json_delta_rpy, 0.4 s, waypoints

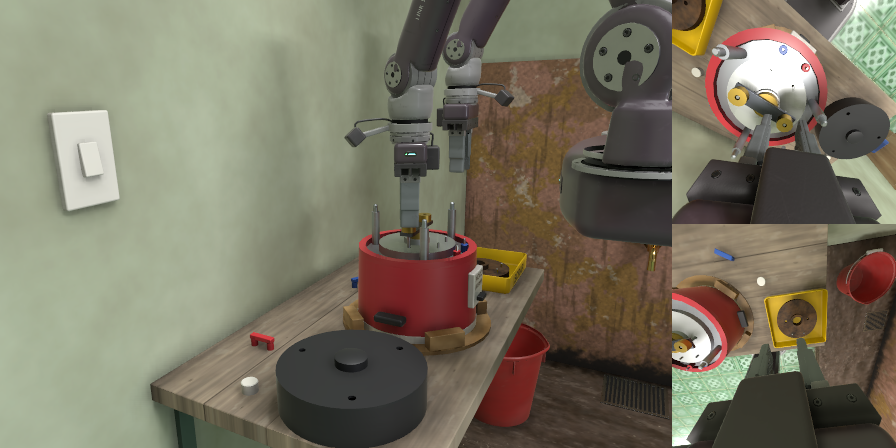R 382 -225 245, -1 0 -100, 6 -100 0, 36. L 380 42 198, 0 0 -100, -42 91 0, 36. Base. Camera 58 804 402, 50 -83 -25, -86 -51 -3

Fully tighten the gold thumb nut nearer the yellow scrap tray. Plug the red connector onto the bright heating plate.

{"right": {"position": {"x": -1.5, "y": 52.3, "z": 5.6}, "rotation": {"roll": 0.0, "pitch": 0.0, "yaw": 36.0}}, "left": {"position": {"x": 25.4, "y": 24.6, "z": 16.3}, "rotation": {"roll": -0.5, "pitch": 0.0, "yaw": 27.9}, "grip": 0.35}, "base": {"forward": -0.1, "left": 0.1, "turn_left": 0.0}}
